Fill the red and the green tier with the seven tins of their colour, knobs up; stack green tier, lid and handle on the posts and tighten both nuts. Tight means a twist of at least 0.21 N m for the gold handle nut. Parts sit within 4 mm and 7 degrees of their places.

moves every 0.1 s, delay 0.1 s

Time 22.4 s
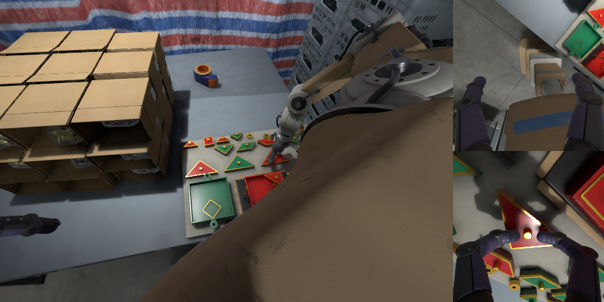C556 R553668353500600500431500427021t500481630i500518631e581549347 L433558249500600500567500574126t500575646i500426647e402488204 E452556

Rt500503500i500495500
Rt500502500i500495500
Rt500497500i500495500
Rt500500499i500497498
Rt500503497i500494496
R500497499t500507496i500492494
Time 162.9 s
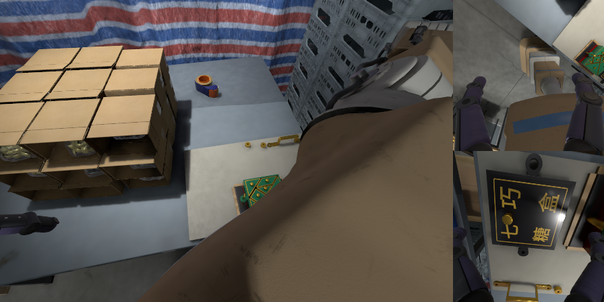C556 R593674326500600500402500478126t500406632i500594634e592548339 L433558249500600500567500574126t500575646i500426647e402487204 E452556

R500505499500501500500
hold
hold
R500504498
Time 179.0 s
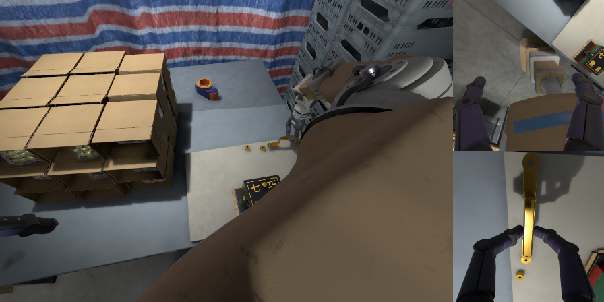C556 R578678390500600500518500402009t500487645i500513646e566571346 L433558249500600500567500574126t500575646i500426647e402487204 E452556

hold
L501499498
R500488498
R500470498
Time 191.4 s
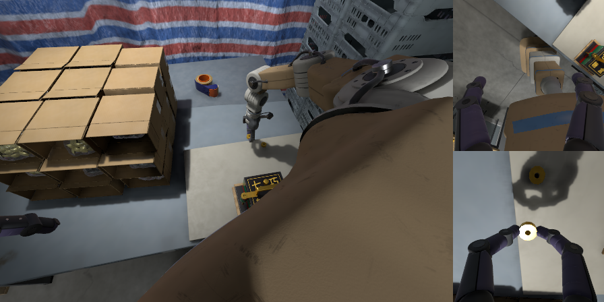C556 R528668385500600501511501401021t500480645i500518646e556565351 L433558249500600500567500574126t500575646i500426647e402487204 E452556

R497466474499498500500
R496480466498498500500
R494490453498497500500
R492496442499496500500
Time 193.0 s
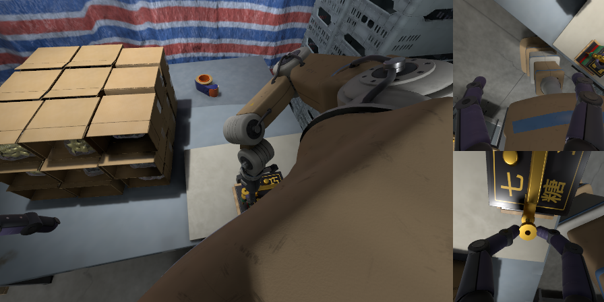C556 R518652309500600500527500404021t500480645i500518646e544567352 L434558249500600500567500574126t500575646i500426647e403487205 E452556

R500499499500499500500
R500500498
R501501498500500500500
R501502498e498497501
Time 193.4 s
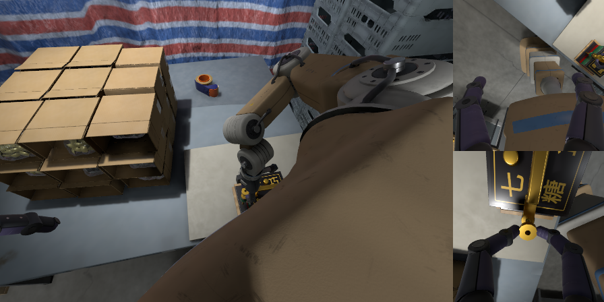C556 R517653309500600500527500404021t500480645i500518646e544567352 L433558249500600500567500574126t500575646i500426647e402487205 E452556

R501503499e496495501
R500504499
R500504499
R500504499
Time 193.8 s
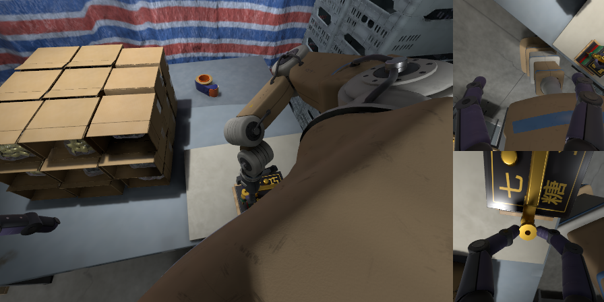C556 R518654309500600500527500404021t500480645i500518646e544567352 L433558249500600500567500574126t500575646i500426647e402487205 E452556

R500503498
R500504498
R500504499
R501504499
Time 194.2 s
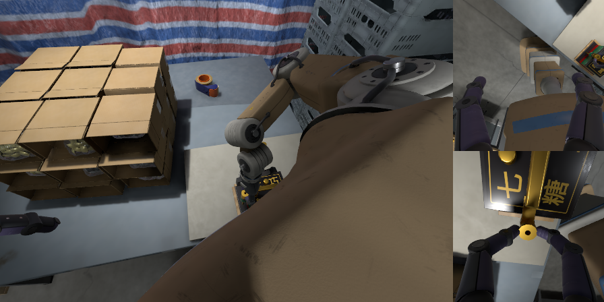C556 R517657309500600500527500404021t500480645i500518646e544568351 L433558249500600500567500574126t500575646i500426647e402487205 E452556

R501503498
R500502499
R500500499
hold
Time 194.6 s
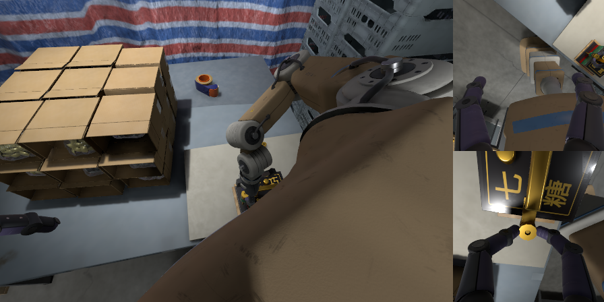C556 R518659309500600500527500404021t500480645i500518646e545569351 L433558249500600500567500574126t500575646i500426647e402487205 E452556

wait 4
R500499499
hold
hold
R500499500500514500500
R499499500500528500500
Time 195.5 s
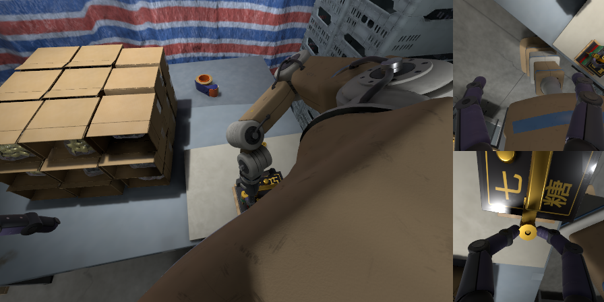C556 R518659309500600500527500404021t500480645i500518646e545569351 L433558249500600500567500574126t500575646i500426647e402487205 E452556

R499499500500534500500
R500499499500534500500
R500499499500534500500
R500499500500534500500
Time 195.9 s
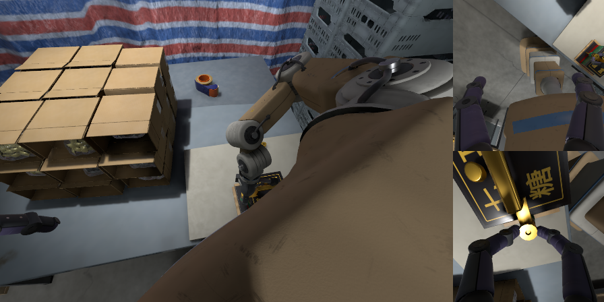C556 R517659309500600500477500403020t500481645i500518646e546570351 L433558249500600500567500574126t500575646i500426647e402487205 E452556

R500499500500534500500
R500499499500531500500t500513495i500481492
R500500499500520500500t500504499i500493498e498499501
R500500499500504500500t500499500i500501500
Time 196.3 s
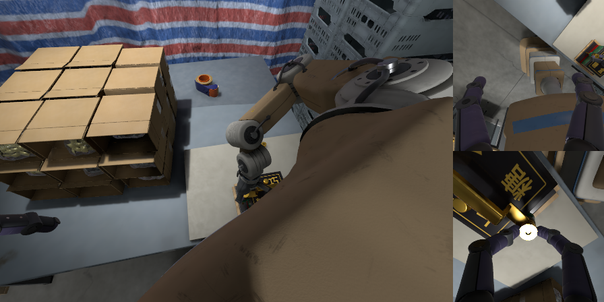C556 R517659309500600500436500423021t500481645i500518646e547570350 L433558249500600500567500574126t500575646i500426647e402487205 E452556

R500500499500477500500t500497500i500503500
R500500499500453500500t500496500i500503500
R501499499501440500500
R501498499501438500500t500499500
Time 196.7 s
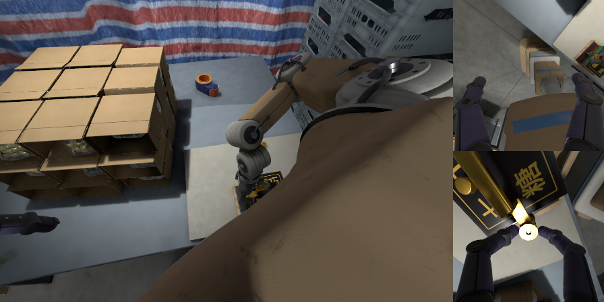C556 R517659310500600499462499408027t500478646i500521647e546570350 L433557249500600500567500574126t500575646i500426647e403487205 E452556

R500498498501439500500i500502500e494496502
R500499498500439500500t500504500i500495500
R500499498500438499500i500495500
R500499499501447499500t500504500i500495500
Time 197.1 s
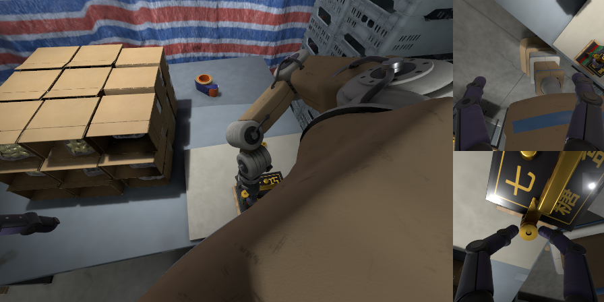C556 R517659309500600499558500418026t500478646i500521647e545569351 L433557249500600500567500574126t500575646i500426647e403487205 E452556

R500498499501487500500t500504501i500499500
R500498499500532501500t500503499i500493497
R501499499500556501500t500509496i500482493e503500500
R501499499500562500500t500515493i500474488
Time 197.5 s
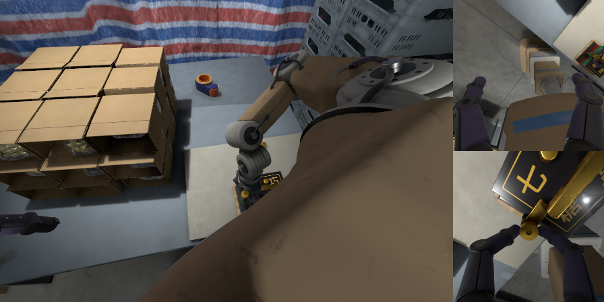C556 R517659310500600500566500425023t500481646i500520647e545569351 L433557249500600500567500574126t500575646i500426647e403487205 E452556

R500499499500562500500t500516493i500474489
R500498499500561500500
R500498499500561500500
R500498499500558501500t500512496i500481493
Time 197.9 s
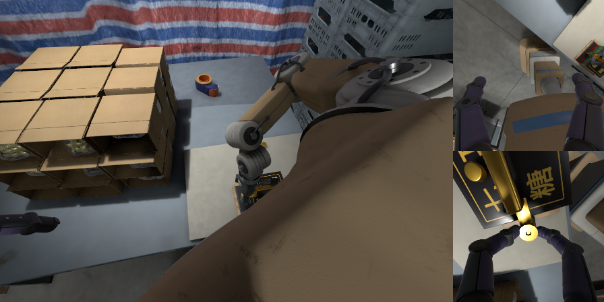C556 R517659309500600500472500404020t500481645i500518646e546570350 L433558249500600500567500574126t500575646i500426647e402487205 E452556

R500498499500537501500t500504499i500493498
R500498499500510500500t500499500i500501500
R500498499500478500500t500497500i500503500e496496502
R500498499500453500500t500497500i500503500
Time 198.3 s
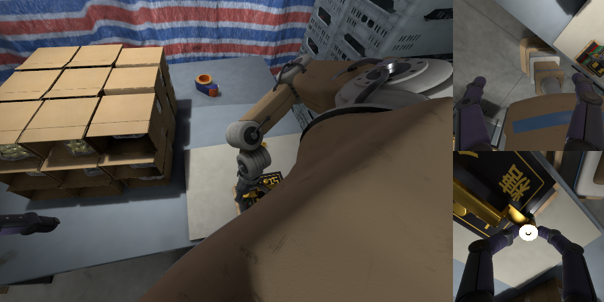C556 R517659309500600500438500421023t500480646i500520647e547571350 L433558249500600500567500574126t500575646i500426647e402487205 E452556

R500499499500441500500
R501499499501438499500
R501499499501438500500
R500498498500439500500t500504500i500495500e495495502
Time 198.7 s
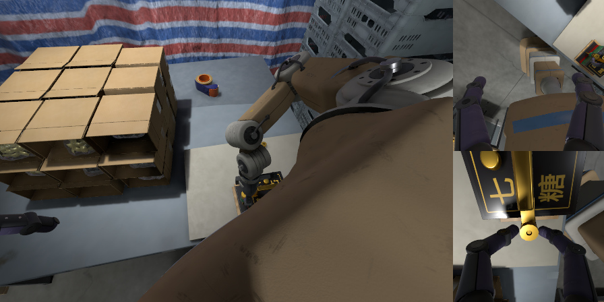C556 R517659310500600500519500402028t500477646i500522647e546569351 L433557249500600500567500574126t500575646i500426647e403487205 E452556

R500499498500440500500
R500499499501446500500t500504500i500499500
R500499499501488500500t500502499i500494498
R500498498500533500500t500508497i500484494
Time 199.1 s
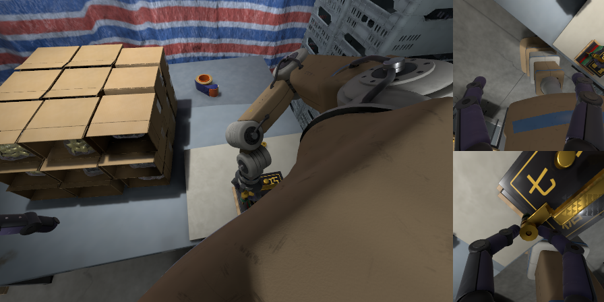C556 R517659310500600500581500442024t500480646i500521647e544568351 L433557249500600500567500574126t500575646i500426647e403487205 E452556

R500498498499557500500t500514494i500475489
R500498499500562500500t500515494i500475489e502500500
R500498499500561500500t500517493i500475489
R500498499500562500500
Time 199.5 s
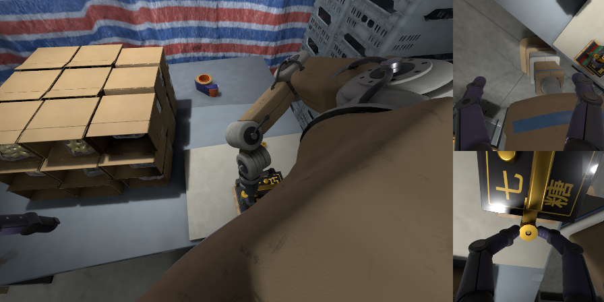C556 R517659309500600500517500401020t500481645i500518646e545569351 L433558249500600500567500574126t500575646i500426647e402487205 E452556

R500498499500562500500
R500498499500557500500t500513495i500481492
R500498499500537500500t500504499i500493498e500499501
R500498499500511500500t500499500i500501500
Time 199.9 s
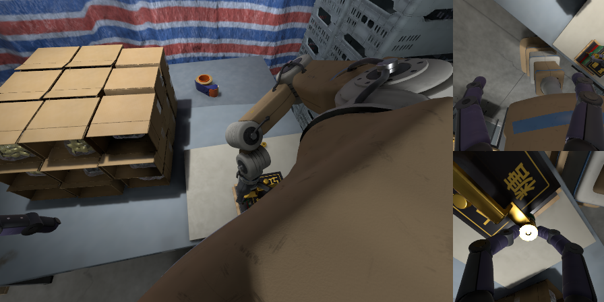C556 R517659309500600500438500422020t500481645i500518646e547571350 L433558249500600500567500574126t500575646i500426647e402487205 E452556

R500498499500478500500t500497500i500503500
R500498499500453500500t500496500i500503500
R500498499500442500500
R501499498501438500500
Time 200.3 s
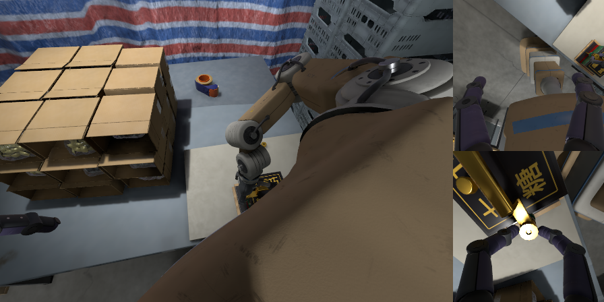C556 R517659310500600499473500404028t500478646i500522647e546570350 L433558249500600500567500574126t500575646i500426647e402487205 E452556

R501499498501438500500t500500499e494496503
R500499499500438500500t500504500i500495500
R500499499500439500500
R500499499501446500500t500503501i500498500
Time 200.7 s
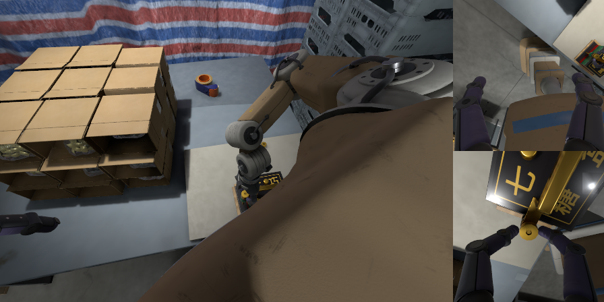C556 R517659310500600500559500419026t500479645i500521647e545568351 L433558249500600500567500574126t500575646i500426647e402487205 E452556

R500498499501489500500i500500499
R500498499500533500500t500505498i500490496
R501499499500557500500t500511495i500479492
R500499498500561500500t500516493i500473489e501501501
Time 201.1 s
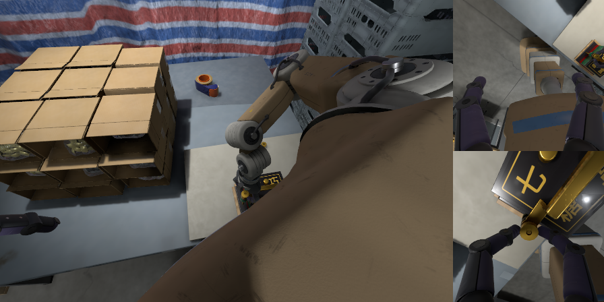C556 R517659310500600500557500418023t500481646i500520646e545569351 L433558249500600500567500574126t500575646i500426647e402487205 E452556

R500498499500561500500
R500498499500561500500t500516494
R500498499500561501500
R500498499500558501500t500512496i500481493
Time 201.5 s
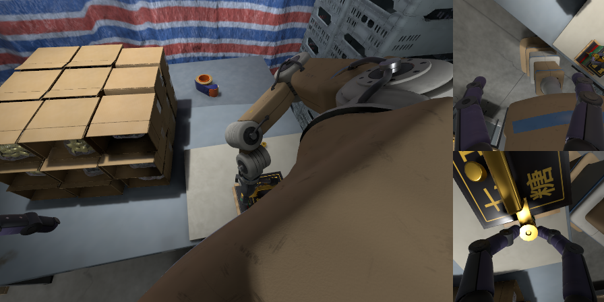C556 R517659309500600500473500404020t500481645i500518646e545570351 L433558249500600500567500574126t500575646i500426647e402487205 E452556

R500498499500537500500t500504499i500493498
R500498499500510500500t500499500i500501500
R500498499500478500500t500497500i500503500
R500499499500453500500t500497500i500503500e496495502
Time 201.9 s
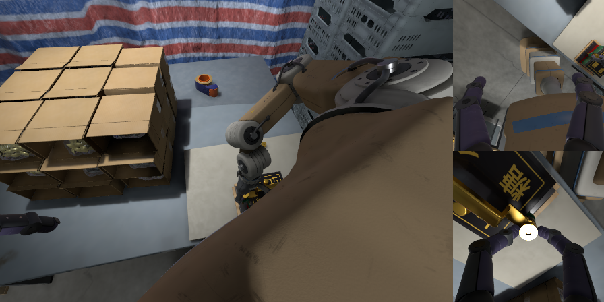C556 R517659309500600500438500421024t500480646i500520647e547571350 L433558249500600500567500574126t500575646i500426647e402487205 E452556

R500499499500442500500
R500499499501439500500
R501498499501439500500
R500498498500438500500t500504500i500495500
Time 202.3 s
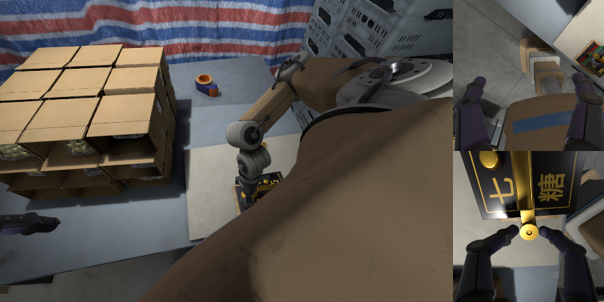C556 R517659310500600500518500402028t500477646i500522647e546569351 L433558249500600500567500574126t500575646i500426647e402487205 E452556

R500499498500440499500e494496502
R500499498501443500500t500504500i500498500
R500499499501463500500t500503499i500495498
R501499499500486500500t500508497i500485494
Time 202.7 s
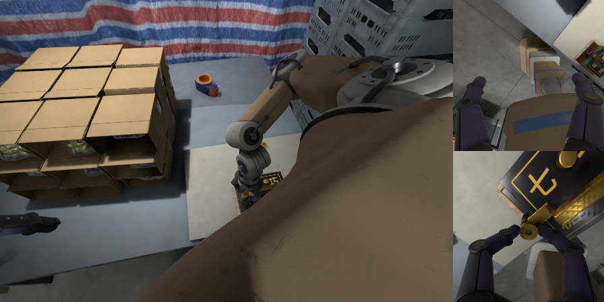C556 R517659309500600500585500447024t500480646i500521647e544568351 L433558249500600500567500574126t500575646i500426647e402487205 E452556

R501498499500498500500t500514494i500476490
Rt500516493i500475489
Rt500517493
hold
R500498499
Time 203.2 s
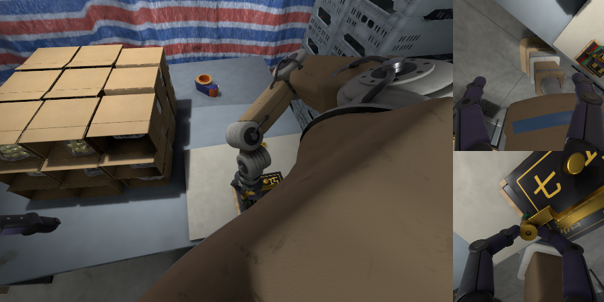C556 R517659310500600500587500451020t500482645i500518646e544568351 L433558249500600500567500574126t500575646i500426647e402487205 E452556

hold
R500497499
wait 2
R500498499500524500500
R500497499500549500500
R500497499500561500500e501501500
R500498499500561500500
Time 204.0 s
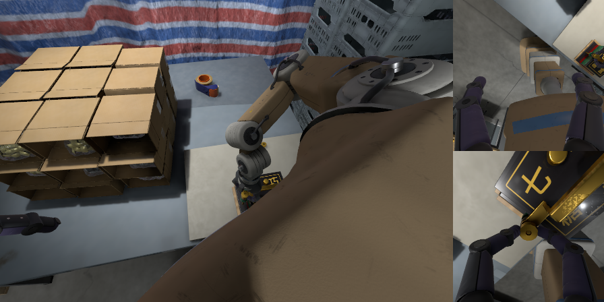C556 R517659309500600500566500424020t500482645i500518646e545569351 L433558249500600500567500574126t500575646i500426647e402487205 E452556

R500497499500562500500
R500497499500561500500
R500497499500562500500e502500500
R500497499500556501500t500512496i500481493
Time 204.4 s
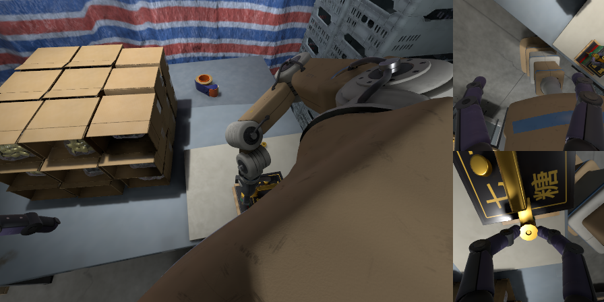C556 R517659309500600500482500402020t500482645i500518646e546570350 L433558249500600500567500574126t500575646i500426647e402487205 E452556

R500497499500536501500t500504499i500493498
R500497499500511500500t500499500i500501500
R500498499500478500500t500497500i500503500
R500498499500453500500t500497499i500503499
